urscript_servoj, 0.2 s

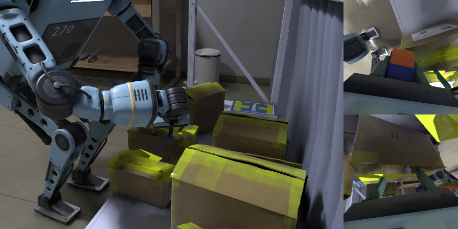R joints 83 17 -61 71 88 -79 -86, 488 -9 458, -39 57 -72, -83 -56 1, 80. L joints 71 29 -65 123 49 -98 -44, 350 66 497, -10 -18 -98, 87 -50 0, 58. Torso joints 165. Base. Camera 850 -819 899, -36 84 -40, 92 39 0
servoj([1.4468, 0.2980, -1.0648, 1.2409, 1.5316, -1.3744, -1.5093]) # right
rq_move(69) # right
servoj([1.2316, 0.5011, -1.1280, 2.1506, 0.8500, -1.7039, -0.7619]) # left
rq_move(122) # left
set_torso([0.165])
set_base([0.000, 0.000, 0.0000])

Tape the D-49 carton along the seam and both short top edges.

servoj([1.4381, 0.2976, -1.0700, 1.2368, 1.5176, -1.3579, -1.5193]) # right
rq_move(70) # right
servoj([1.1667, 0.5129, -1.0735, 2.1804, 0.7748, -1.7112, -0.5317]) # left
rq_move(144) # left
